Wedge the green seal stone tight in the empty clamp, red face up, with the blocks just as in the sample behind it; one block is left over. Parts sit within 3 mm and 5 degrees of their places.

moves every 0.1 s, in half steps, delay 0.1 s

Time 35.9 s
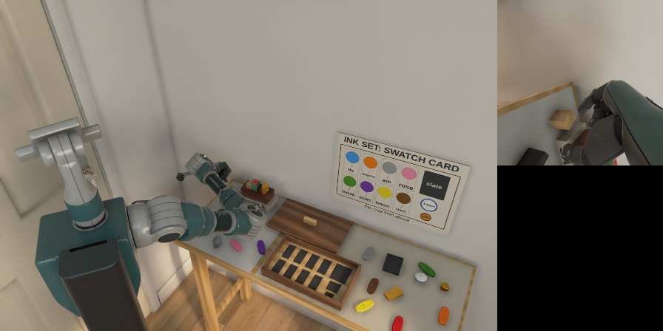C538 R456771577549587494507502600032t515514624i515579625m507543574r490541566l479539560e477735487

R481512537500522466500
R484510529499516473500
hold
R498500501500502496500
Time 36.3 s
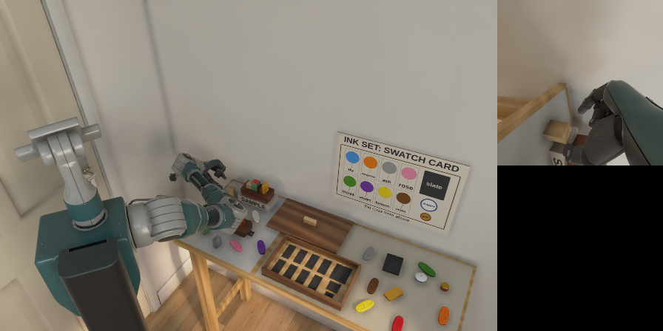C538 R453772583563577487519501598032t515514624i515579625m507543574r490541566l479539560e464736496

hold
hold
R515514494
R532530492
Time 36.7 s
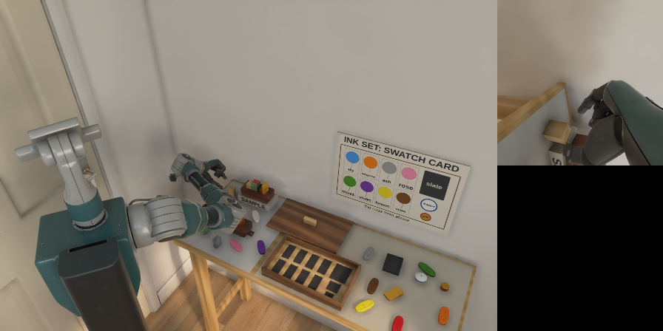C538 R454773583563577487519501598032t515514624i515579625m507543574r490541566l479539560e465736495

R537534489
R529528491
R521522493
R515518494
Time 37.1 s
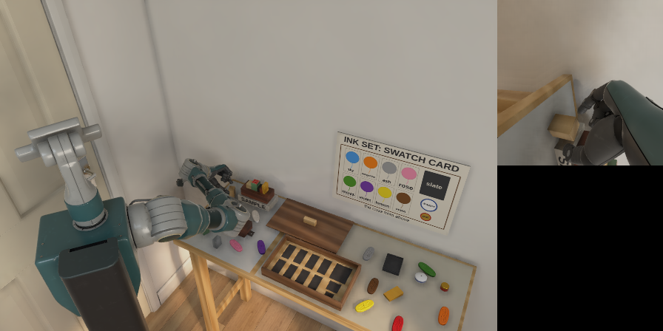C538 R461780581563577487519501598032t515514624i515579625m507543574r490541566l479539560e468737492

R509510495
hold
R499498498
hold
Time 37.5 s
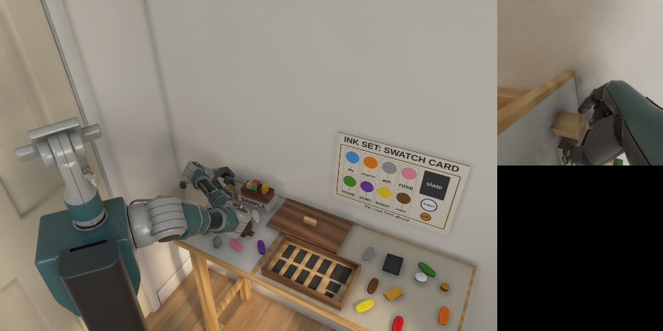C538 R462781581563577487519501598032t515514624i515579625m507543574r490541566l479539560e469737491

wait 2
R496496497t500506500i500495500
hold
R496496500i500495500
R497498499t500504500i500495500
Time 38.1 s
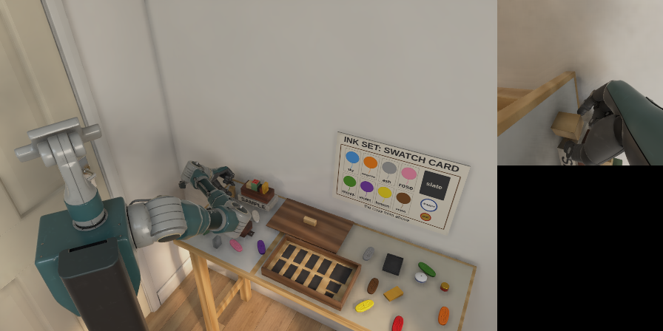C538 R462781581563577487519501598024t515520624i515574626m507543574r490541566l479539560e469737492

Ri500495500
Rt500503500i500495500
Rt500503500i500495500
Rt500503500i500495500
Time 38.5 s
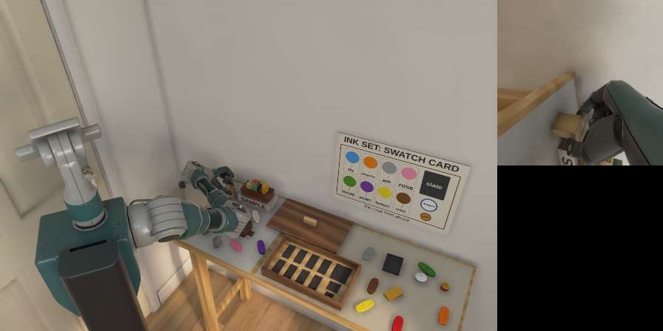C538 R462781581563577487519501598018t515523624i516569626m507543574r490541566l479539560e469737492

Rt500503500i500495500
Rt499501500i499499499
Rt500503499i500495498
R499496498t500508498i501491497m500500498r500500498l500500498
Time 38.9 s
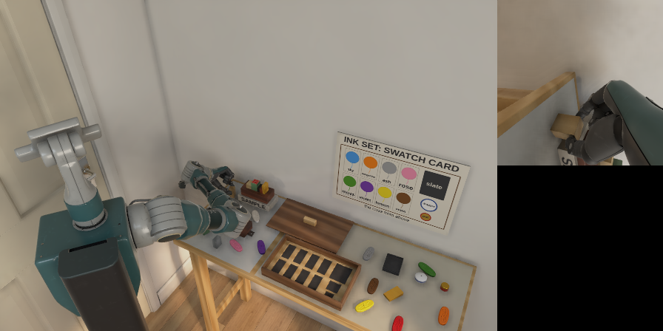C538 R462781581563577487519501598016t515524624i515566625m507543574r490541566l479539560e469737492

R499480498t501512497i502489497m500500497r500500497
R499462498m500500497l501500497
R499436498t501511498m500500497r500500497
R498424496m500500497r500500497l501500498
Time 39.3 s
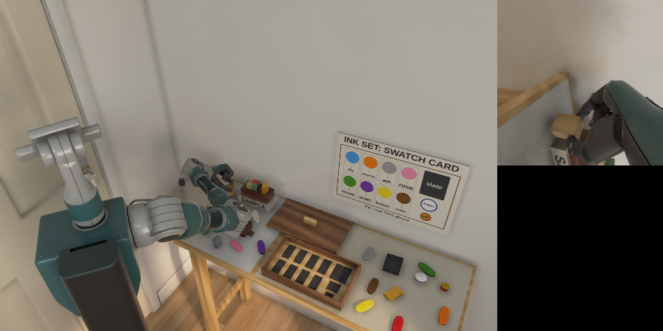C538 R462774581563577487519501598014t515525624i516565625m507543570r490540563l479539557e470736492

R499442498m500500497r500500497l500500498
R498476496
Rm500500497r500500497l500500498
R499498498
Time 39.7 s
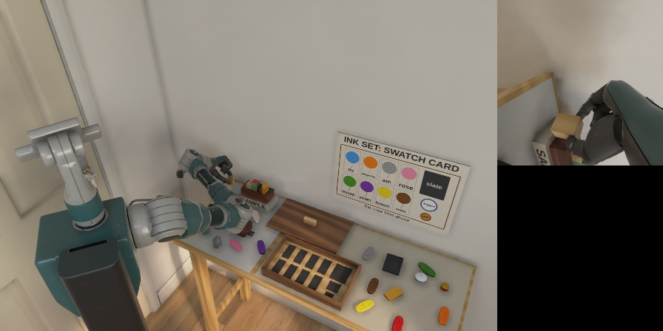C538 R461767581563577487519501598014t515525624i516565625m507543566r490540559l479539554e471734493

Rm500500497r500501497l500501498
hold
R497484495500502500500
R493458490498508501500m500501499r499501499l500501499e498486517
R486444487494514501500
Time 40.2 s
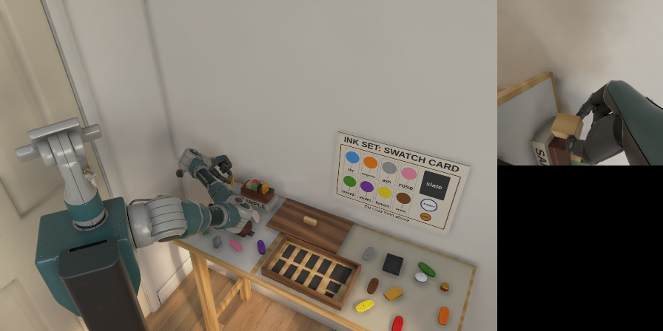C538 R461762580562577484523502597014t515525624i516565625m507544564r490541557l478541552e471733494

R483452484492518502500
R484470486492516502500i501490498m500501499r500502499l500501499
hold
hold
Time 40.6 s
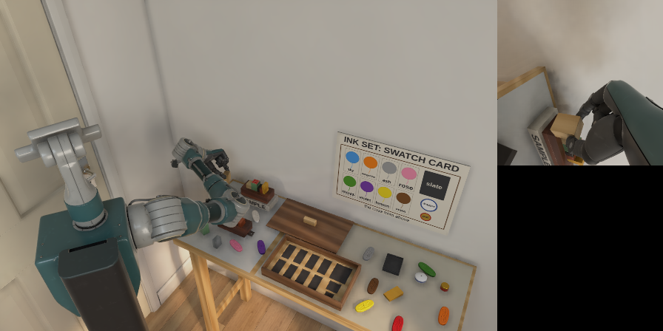C538 R458757578559577476531506595015t515525624i515566625m507545563r490543556l478542551e467731499

hold
R500498496
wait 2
B496500500
B484500500
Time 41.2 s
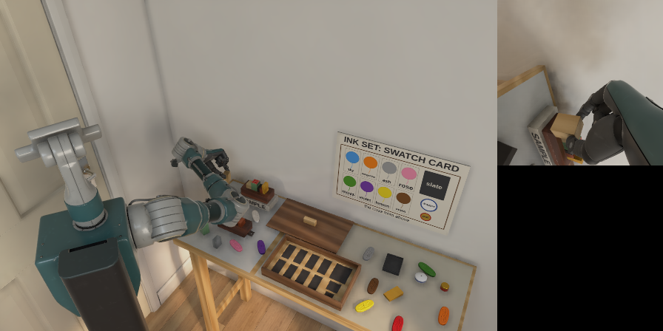C538 R458757578559577476531506595015t515525624i515566625m507545563r490543556l478542551e468731498

B467500501
B452500501
B444501501
B443501500
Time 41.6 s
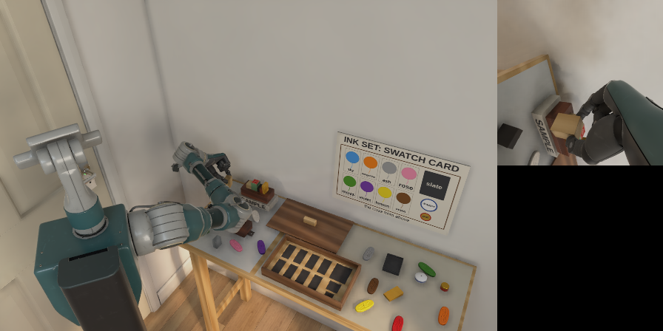C538 R462757565560577476531506595015t515525624i515566625m507545563r490543556l478542551e473731482

B450501501
B464500501
B482500501
hold
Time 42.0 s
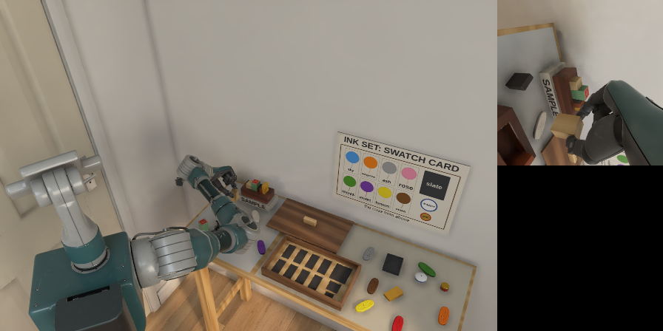C538 R468756546559577476530506595015t515525624i515566625m507545563r490543556l478542551e477731467

hold
hold
hold
hold
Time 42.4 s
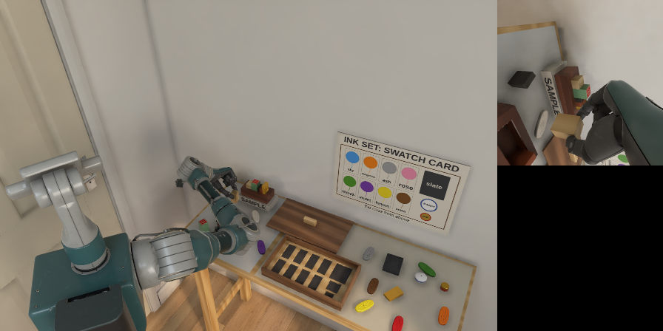C538 R467757548560577476530506595015t515525624i515566625m507545563r490543556l478542551e477731468

hold
hold
hold
hold
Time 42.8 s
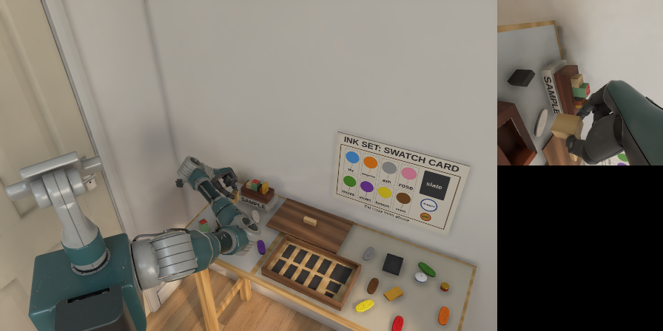C538 R467757547560577476530506595015t515525624i515566625m507545563r490543556l478542551e477731468

hold
R489496488496510502500
R483496480490522503500
R476504476488528504500
R476516476489528506500
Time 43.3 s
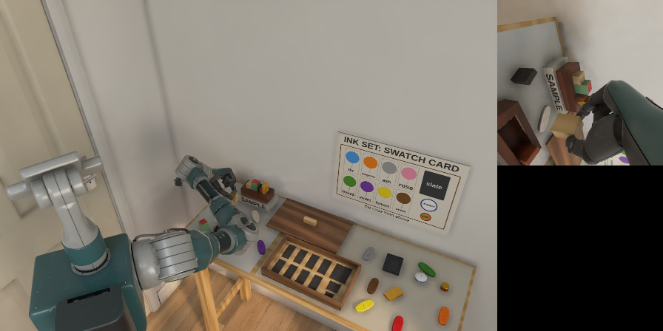C538 R465757545556576467539511591015t515525624i515566625m507545563r490543556l478542551e472731470

R477532474489526506500
R481538476489524506500
R487528484
R495510494498506501500
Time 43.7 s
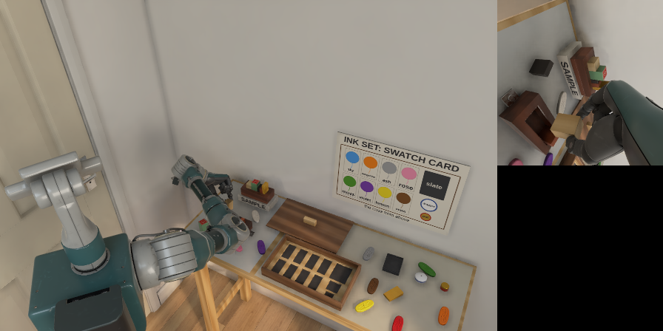C538 R461763540546575453554519582015t515525624i515566625m507545563r490543556l478542551e466733471

hold
hold
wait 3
R498498501
hold
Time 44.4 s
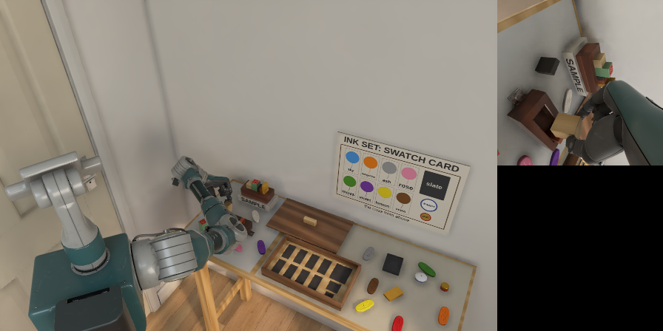C538 R460764540545575452555519581015t515525624i515566625m507545563r490543556l478542551e466733471

R499498498
hold
hold
R500516496503498501500
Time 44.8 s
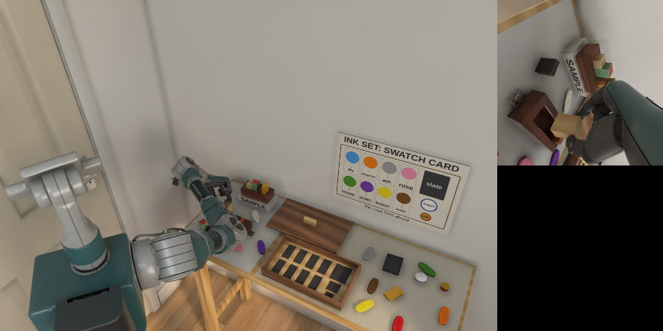C538 R460764540545575452555519582015t515525624i515566625m507545563r490543556l478542551e466733471

R499532494503496501500
R499536494
R498526496
R498516496
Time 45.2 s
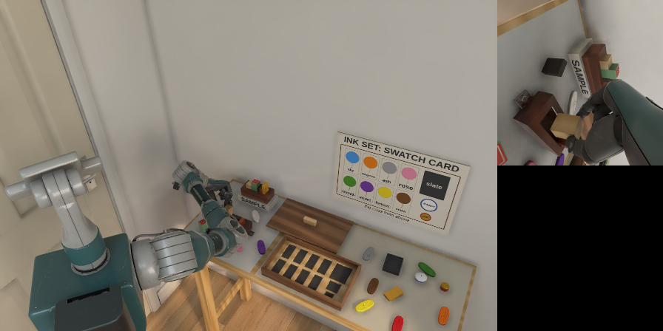C538 R461770539546576454553518583015t515525624i515566625m507545563r490543556l478542551e466736469

R499512498
R503506501
R504504503
R501502502503500501500
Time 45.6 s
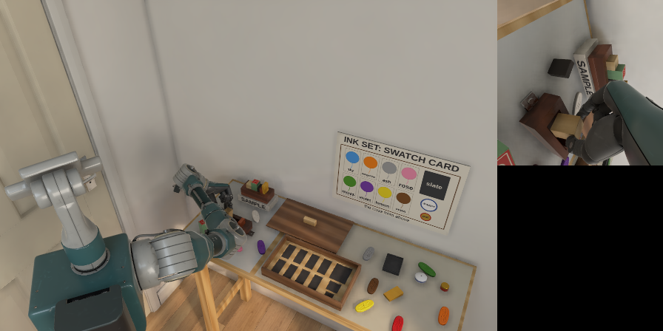C538 R461772540546576454553519583015t515525624i515566625m507545563r490543556l478542551e465736469

R498504496505500497500
R494508489517500489500
R492512484526500484500
R491514487522500486500
